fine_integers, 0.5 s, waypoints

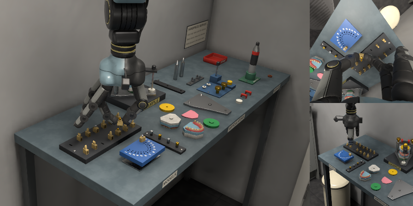R 552 357 105, 0 -1 -100, 52 85 -1, 9, tips 0 -17 175, 30 105 172, 0 15 177, -30 96 176. Camera -159 841 589, 68 -57 -45, -60 -79 9
55244,35707,10517,8519,30226,-218,925,0,-1713,17542,3034,10542,17198,0,1542,17734,-3034,9561,17604

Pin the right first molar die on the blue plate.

50397,30774,9757,-453,31334,-210,0,0,-567,17078,3034,10792,17029,0,-118,16977,-3034,9532,17622
